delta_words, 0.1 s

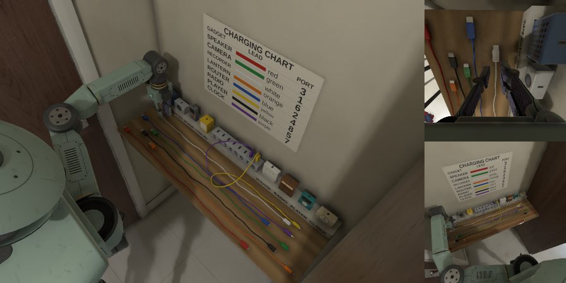R -192 905 865, 0 100 0, 70 1 71, 21. Base. Camera 960, 1 79 62, 100 -1 0

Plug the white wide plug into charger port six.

R left 2 down 16 away 4 ccw 1 tipright 1
